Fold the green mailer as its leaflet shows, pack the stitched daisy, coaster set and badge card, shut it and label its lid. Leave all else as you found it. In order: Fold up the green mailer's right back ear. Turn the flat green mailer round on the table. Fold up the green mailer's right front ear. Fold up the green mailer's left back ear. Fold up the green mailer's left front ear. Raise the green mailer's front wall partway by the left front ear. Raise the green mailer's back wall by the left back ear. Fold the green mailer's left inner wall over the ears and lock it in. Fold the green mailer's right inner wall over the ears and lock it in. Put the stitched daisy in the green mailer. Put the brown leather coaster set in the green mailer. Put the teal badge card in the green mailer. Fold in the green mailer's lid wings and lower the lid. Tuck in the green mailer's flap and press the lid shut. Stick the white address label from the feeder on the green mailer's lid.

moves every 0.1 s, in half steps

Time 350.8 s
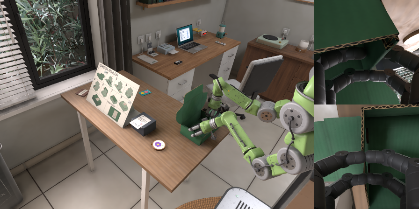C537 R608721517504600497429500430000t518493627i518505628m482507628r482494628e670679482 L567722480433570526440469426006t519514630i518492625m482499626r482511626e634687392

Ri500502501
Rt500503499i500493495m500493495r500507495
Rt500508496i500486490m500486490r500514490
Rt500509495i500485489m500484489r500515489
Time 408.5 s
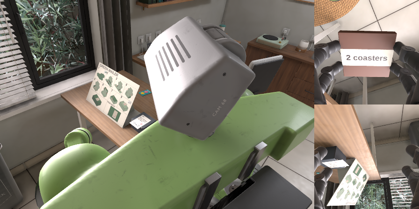C537 R498685410468584544418500442116t519434647i518566647m482566647r482434647e564680348 L441704378499600500406499465075t519546647i518455647m482455647r482546647e465668311

R462512504 B466441527
R487500497 L490504499 B467443527
R508498494 B468444526
R512500495 B469447524
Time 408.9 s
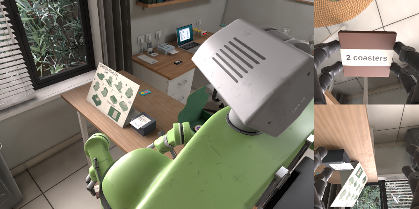C537 R514685410466584542423500436116t519434647i518566647m482566647r482434647e587680356 L461705374500600500409500458075t519546647i518455647m482455647r482546647e493669310

B471452522
R495506503500500500500 L495508503 B475457519
B479462517
B483470514
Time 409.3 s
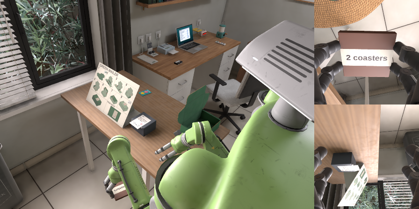C537 R529685412463584540427500432116t519434647i518566647m482566647r482434647e606680362 L478705373500600500412500453075t519546647i518455647m482455647r482546647e515669311

B486477511
R500504497 B491485507
B495492504
B499496501
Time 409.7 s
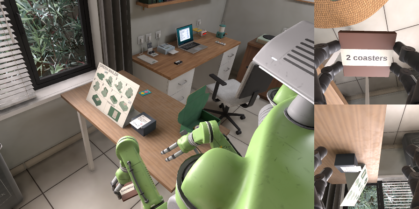C537 R534685412462584539428500430116t519434647i518566647m482566647r482434647e614680364 L484705372499600500413499451075t519546647i518455647m482455647r482546647e524669311

B500493500
B500486501
B499479502
B499472502
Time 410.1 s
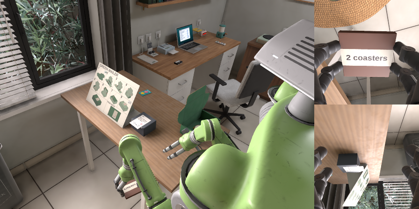C537 R538685416463584539428500430116t519434647i518566647m482566647r482434647e617680368 L487705376500600500413500451075t519546647i518455647m482455647r482546647e527669315

B499465502
B500460502
B500455503
B499450503
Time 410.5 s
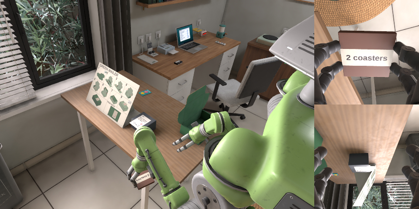C537 R550685428462584539429500430116t519434647i518566647m482566647r482434647e629680380 L500705388500600500413500450075t519546647i518455647m482455647r482546647e539669326

B499445503
B499442504
B499438504
B499436504
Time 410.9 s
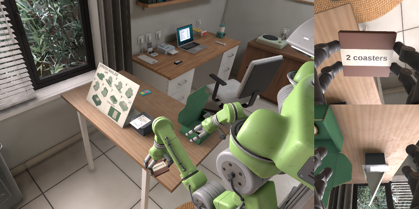C537 R565685443462584538430500429116t519434647i518566647m482566647r482434647e646680397 L515705402500600500414500449075t519546647i518455647m482455647r482546647e557669342

B499434504
B499433504
B499432504
B499433505
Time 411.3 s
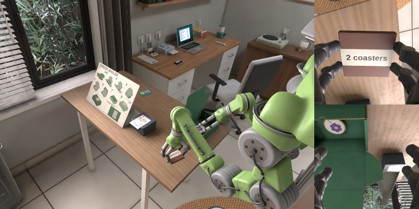C537 R587685465461584538431500428116t519434647i518566647m482566647r482434647e666680417 L538705423500600500415500448075t519546647i518455647m482455647r482546647e578669361

B499434505
B499435504
B499438504
B499441504
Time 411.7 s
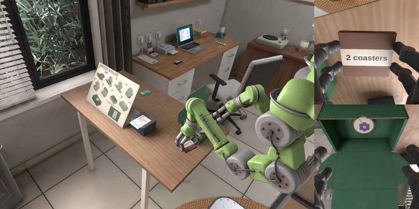C537 R605685484461584537432500427116t519434647i518566647m482566647r482434647e685680437 L556705441500600500415500447075t519546647i518455647m482455647r482546647e597669380

B499445503
B499449503
B499454503
B499459503
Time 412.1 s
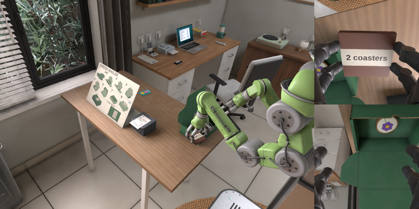C537 R618685498460584537432500427116t519434647i518566647m482566647r482434647e700680453 L570705456500600500416500446075t519546647i518455647m482455647r482546647e613669395

B499465502
B499471502
B500478501
B500484501
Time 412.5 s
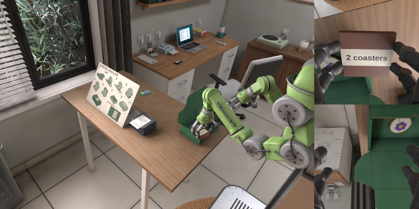C537 R626685506460584536433500426116t519434647i518566647m482566647r482434647e708680463 L578705463499600500416499446075t519546647i518455647m482455647r482546647e622669404

B500491500
hold
hold
hold
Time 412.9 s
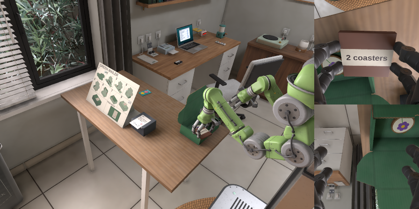C537 R627685507460584536432500426116t519434647i518566647m482566647r482434647e710680464 L579705464500600500416500446075t519546647i518455647m482455647r482546647e623669406

hold
hold
R518526492490500491500t500503500i500499500m500498500r500502500
R531548482482500481500t500509500i500493500m500492500r500507500 L502504507
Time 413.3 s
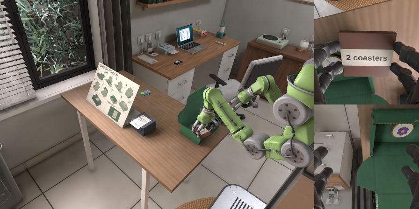C537 R629688506464588532432500426113t519436647i518565647m482564647r482436647e710680464 L579705464500600500416500446075t519546647i518455647m482455647r482546647e623669406

R537556479479500476500t500512500i500489500m500488500r500511500 L511506539500492500500
R538558481479500476500i500489500m500488500r500511500 L522508578500486500500
R537558482477500477500t500506500i500489500m500488500r500511500 L526510598500482500500
R537560482476500476500t500504500i500489500m500488498r500511500 L527510599500482500500
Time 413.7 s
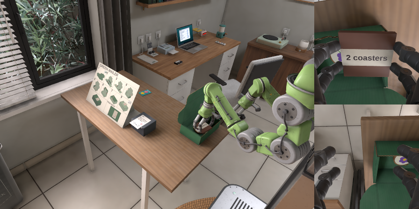C537 R637700502480596518432500426088t519448647i518551647m482549646r482449647e712678462 L583706480500600499422499437075t519546647i518455647m482455647r482546647e619669415

R538558481476500476500t500504500i500489497m500488494r500511496 L529510597503482500500
R537554479479500479500t500506500i500489492m500487488r500511491 L526514592503482500500
R523536486488500487500t500508498i500488486m500488486r500512485 L520536571503486500500
Rt500509494i500489487m500496493r500510488 L513560546503492500500
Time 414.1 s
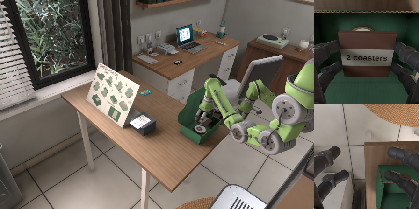C537 R644708498493600506433500426063t519456646i518535636m482532633r482466635e712676461 L587712497500600499429499429075t519546647i518455647m482455647r482546647e616671429

R501506499499500499500t500509491i500496493m500497495r500504493 L507582522503496500500
Rt500509488i500497497m500498498r500503498 L502588507
Rt500510493i500499499m500498499r500501499 L500576500
Rt500505502i500493497m500494498r500507498 L499552499t500490500i500516499m500511500r500488500
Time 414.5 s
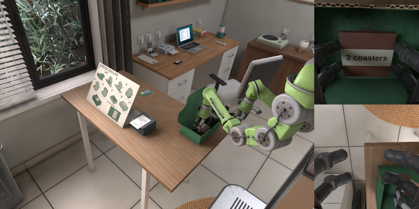C537 R644708498493600506432500426046t519468634i518530631m482530631r482470631e711676461 L588727500500600499430500428075t519546647i518455647m482455647r482546647e617676429

Rt500498501i500499500m500499500r500501500 L500528497t500497500i500505500m500504500r500496500
Rt500500495m500501500 Lt500501500i500499500m500499500r500501500
Rt500502494 Lt500501500i500499500m500499500r500501500
Rt500502499i500496499m500496499r500503499 Lt500502500i500498500m500498500r500502500
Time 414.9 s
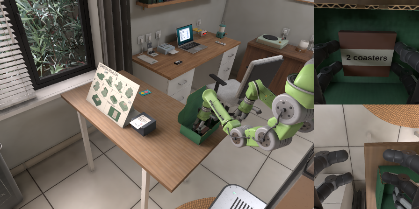C537 R644708498493600506432500426044t519469632i518529631m482530630r482471631e711676461 L588729499500600500430500429079t519548647i518453647m482453647r482548647e617678429

Rt500499500i500501500m500501500r500499500 L500502500t500502500i500498500m500498500r500502500
Rt500500499i500498499m500498499r500502499 Lt500505500i500494500m500494500r500505500
Rt500501498i500502500m500502501r500498500 Lt500505500i500494500
Ri500502500
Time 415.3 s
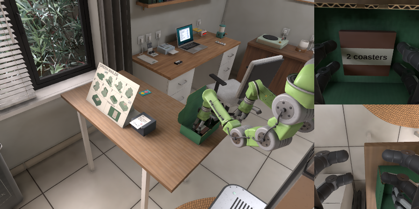C537 R644708498493600506432500426043t519470631i518529630m482529631r482471630e711676461 L588729499500600500430500429090t519553647i518447647m482448647r482553647e617678429

hold
Rm500501500
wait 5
L500506500
hold
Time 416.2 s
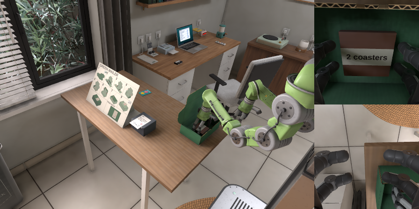C537 R644708498493600506432500426044t519470631i518530630m482530631r482471630e711676461 L588730499500600500430500428091t519553647i518447647m482447647r482553647e617678429

hold
hold
L500460500
L501418499t500494500i500503500m500502500r500498500
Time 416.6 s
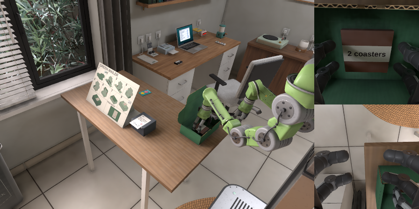C537 R644708498493600506432500426044t519470631i518530630m482530631r482471630e711676461 L588724499500600501430500429091t519553647i518447647m482447647r482553647e617677429

L502404494t500489497i500508500m500507500r500493500
L506416481t500487493i500512496m500511496r500489496
L513446452500500503500t500492494i500512492m500511493r500489493
L519478424502498504500t500495494i500513486m500512487r500488487
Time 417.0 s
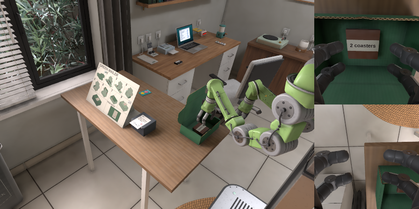C537 R644708498493600505432500426044t519470631i518530630m482530631r482471630e711676461 L590709492498600502430500428062t519539640i518461641m482460642r482540642e618673426

L524498406502498504500t500493492i500512488m500512487r500488487
L526504401502498504500t500489491i500511492m500511491r500489491
L528506396502498504500i500509497m500510496r500490496
L528508396503498503500m500506499r500497499
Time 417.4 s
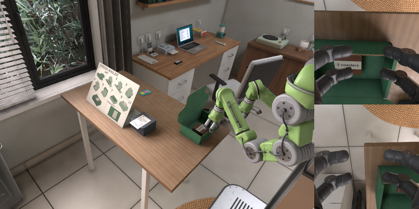C537 R644708498493600506432500426044t519470631i518530630m482530631r482471630e711676461 L596708472495600505431500427038t519528631i518474631m482474631r482526631e626676406

L526508398503500503500t500497499m500504500r500495500
L526508398502500504500t500495500m500502500r500497500
L528508396502498504500t500498499i500507498m500507498r500491498
L528510396502498504500t500498500i500501500m500501500r500499500
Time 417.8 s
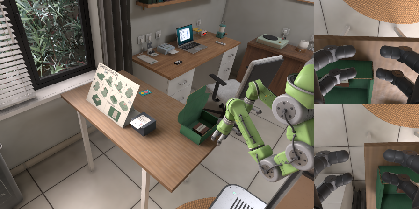C537 R644708498493600506432500426044t519470631i518530630m482530631r482471630e711676461 L601709453493599508432501427031t519524631i518478630m482478630r482522630e636678384

L528510396502498504500t500498499i500503499m500503499r500497499
L525508402502498504500t500498501i500497501m500497501r500503501
L516506437m500498501
L507506477
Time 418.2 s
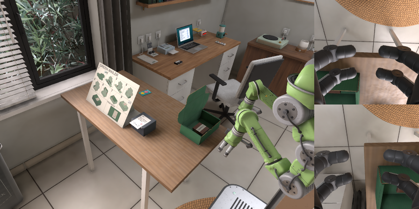C537 R644708498493600506432500426044t519470631i518530630m482530631r482471630e711676461 L606709434490599510432500426029t519523631i518478630m482478631r482522631e648675366

R500504500
hold
hold
hold
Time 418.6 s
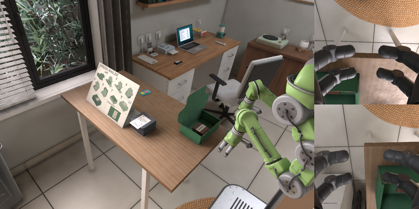C537 R644708498493600506432500426044t519470631i518530630m482530631r482471630e711676461 L606709435490599509432500426030t519523631i518477631m482477631r482523631e648675366

Le502472491
L501506499
Le502478491
Le501480493
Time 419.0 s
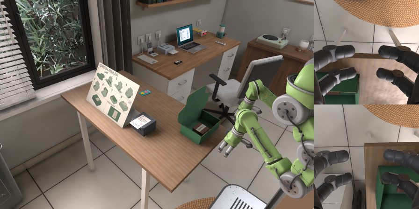C537 R644708498493600506432500426044t519470631i518530630m482530631r482471630e711676461 L606710434490599509432500426030t519523631i518477631m482477631r482523631e648674365

hold
L501504499
B500498502
B500492506
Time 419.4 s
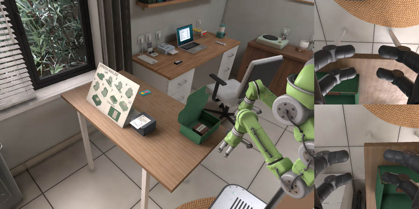C537 R644708498493600506433500426044t519470631i518530630m482530631r482471630e711676462 L606710434490599509433500426030t519523631i518477631m482477631r482523631e648673365

B500483513
B501473519
B502464526
B502456532
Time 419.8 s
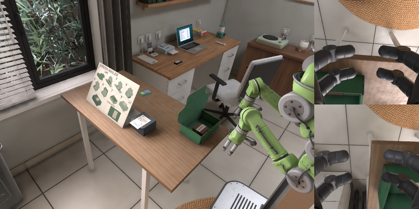C537 R647708505493600505438500422044t519470631i518530630m482530631r482471630e716676471 L613710439489599509438500422030t519523631i518477631m482477631r482523631e658673371

B502449537
B502444541
B503440544
B504437546
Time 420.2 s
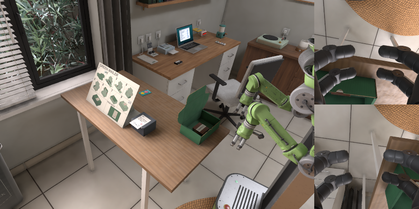C537 R651708520492600504448500415044t519470631i518530630m482530631r482471630e724676493 L626710450488599507448500415030t519523631i518477631m482477631r482523631e678673387

B504435548
B504434548
B504436547
B504439546
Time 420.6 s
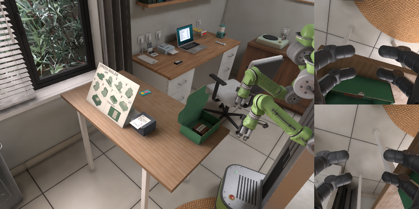C537 R656710541491600502460498408044t519470631i518530630m482530631r482471630e730676522 L641709469487599504460499408030t519523631i518477631m482477631r482523631e703672409

B502443541
B501448538
L461518463 B502455534
L465514461498490496500 B503462529
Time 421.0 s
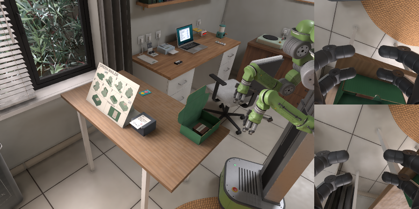C537 R655708550491600503470500405044t519470631i518530630m482530631r482471630e729675546 L649710479487599505465500406030t519523631i518477631m482477631r482523631e720672433

R496504496 B502469523
L487504467497484500500 B500478516
L486504461499482499500 B499487509
L482506454 B500494504
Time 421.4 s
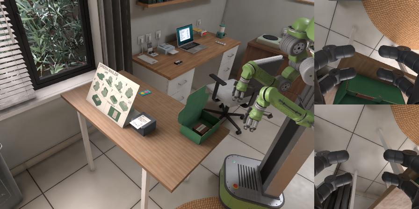C537 R655709556491600502474499403044t519470631i518530630m482530631r482471630e728675556 L652709484486599503472499404030t519523631i518477631m482477631r482523631e726672444

L479508455500484497500 B502495505
L479508460500482497500 B505490511
L484506467 B508482518
L487506475499486499500 B510475524
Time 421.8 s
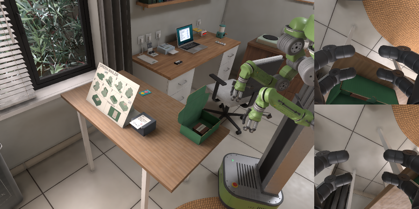C537 R652708558491600502478500402044t519470631i518530630m482530631r482471630e726675560 L650710483487599503479500402030t519523631i518477631m482477631r482523631e727672450

L490506481 B512470530
L492506479499492499500 B515465536
B518459541
B520455546
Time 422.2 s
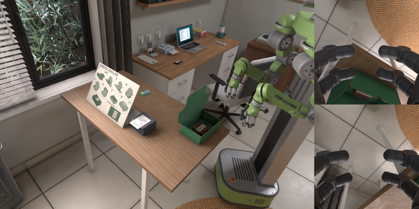C537 R643708567490600501489500401044t519470631i518530630m482530631r482471630e718675576 L650710493486599501489499401030t519523631i518477631m482477631r482523631e730672466

B522451550
B524448553
L485502487 B525445558
L483496525499506499500 B528444560
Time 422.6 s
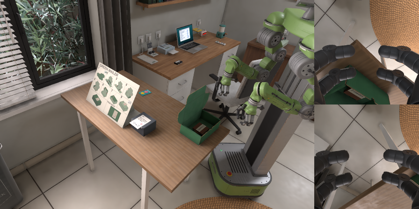C537 R628708573491600501506501400044t519470631i518530630m482530631r482471630e702675597 L647711498487599500510501401030t519523631i518477631m482477631r482523631e728672490

L493492553497512500500 B529440562
R508502534 L507490549 B528437562
L513494525499504501500 B527436563
L507498504 B527438562
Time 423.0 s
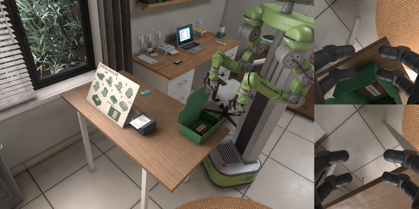C537 R610709589491600497523499403044t519470631i518530630m482530631r482471630e681675620 L642710521487599496524499403030t519523631i518477631m482477631r482523631e723672513

B528440562
B527442560
B527444559
B525446555
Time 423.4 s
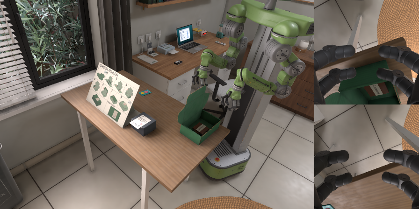C537 R591709592492600496540500408044t519470631i518530630m482530631r482471630e655675638 L634710532488599494540500408030t519523631i518477631m482477631r482523631e716672540

B523449551
B520453547
B518458543
B516463538
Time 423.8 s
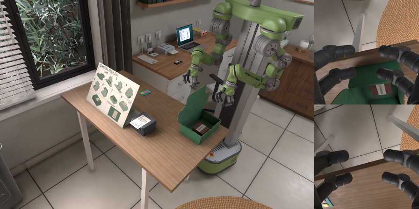C537 R576709595493600495552499415044t519470631i518530630m482530631r482471630e632675648 L626710541488599492552499415030t519523631i518477631m482477631r482523631e706672560

B514468533
B511474527
B509480521
B506486514
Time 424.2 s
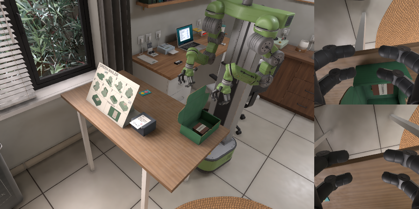C537 R567709595493600494558499419044t519470631i518530630m482530631r482471630e618675653 L622710545489599492558499419030t519523631i518477631m482477631r482523631e699672571

B503492507
hold
hold
L503500500
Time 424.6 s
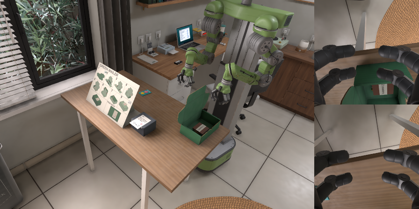C537 R567709595493600495559500419044t519470631i518530630m482530631r482471630e616675654 L622710545489599492559500419030t519523631i518477631m482477631r482523631e698672573

hold
hold
hold
R457502494
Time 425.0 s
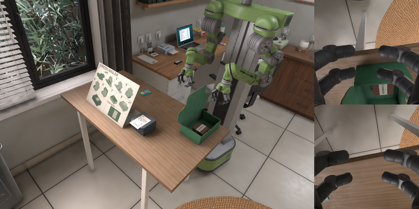C537 R566709595493600495559500419044t519470631i518530630m482530631r482471630e616675654 L622710545489599492559500419030t519523631i518477631m482477631r482523631e698672572

R418502487
R400502484
R398502482
R399502488
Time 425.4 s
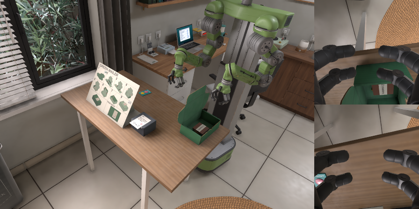C537 R545710591494600495559499419044t519470631i518530630m482530631r482471630e606676641 L622710545489599492559500419030t519523631i518477631m482477631r482523631e698672572

R399500494
R402498502
R406498510501500501500
R406498521501500499500
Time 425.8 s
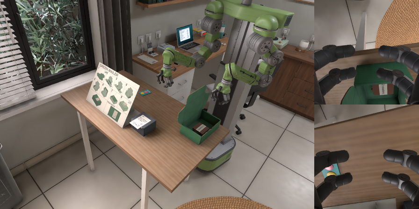C537 R525710591495600495559499419044t519470631i518530630m482530631r482471630e592674632 L622710545489599492559500419030t519523631i518477631m482477631r482523631e698672572

R406496531503500497500
R409496540504500496500
R414496546505500497500
R415498551504498498500
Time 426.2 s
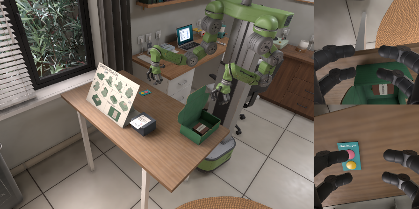C537 R506710600499600498559499419044t519470631i518530630m482530631r482471630e576670629 L622710545489599492559500419030t519523631i518477631m482477631r482523631e698672572

R422506546504498498500
R442534529503500497500
R461564511
R477586499
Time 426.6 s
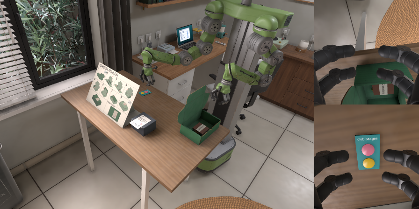C537 R494719605502600500559499420044t519470631i518530630m482530631r482471630e566668628 L621710545489599492559500419030t519523631i518477631m482477631r482523631e698672572

R487586494
R495558493
hold
hold
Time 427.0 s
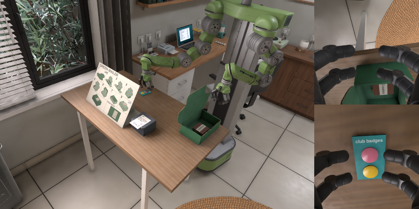C537 R493729604501600500559499420044t519470631i518530630m482530631r482471630e565672628 L621710545489599492559500419030t519523631i518477631m482477631r482523631e698672572

hold
hold
hold
R501498499
R501494499
